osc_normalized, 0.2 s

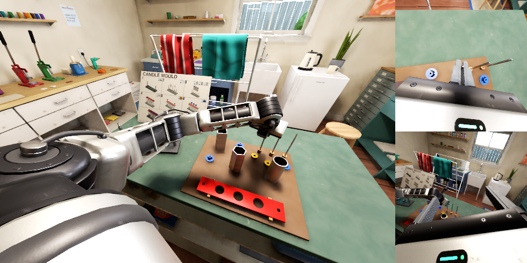R 394 -161 457, 74 66 -7, 63 -66 40, 110. L 617 127 120, 65 0 -76, 1 -100 0, 4. Base. Head 41 38. Camera 105 57 460, 60 52 -61, 66 -75 0

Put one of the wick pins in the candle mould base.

[0.000, 0.000, 0.000, 0.000, 0.000, 0.000, -1.00, -0.001, 0.000, 0.129, 0.000, 0.000, 0.000, 1.00, 0.000, 0.000, 0.000, 0.000, 0.000]
